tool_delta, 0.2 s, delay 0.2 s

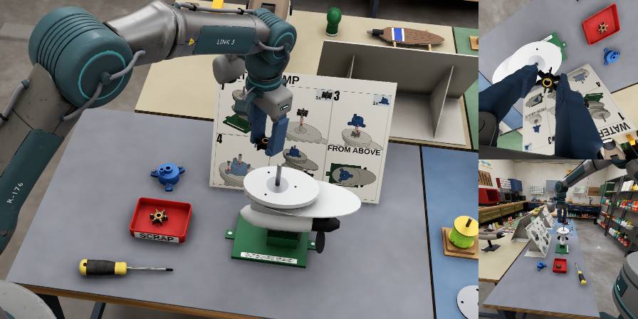R 68 893 897, -1 100 0, -62 0 79, 36. Base. Camera 1192, 2 73 68, 100 -3 0

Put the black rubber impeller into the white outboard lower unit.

R490459512501499507499 B500500500
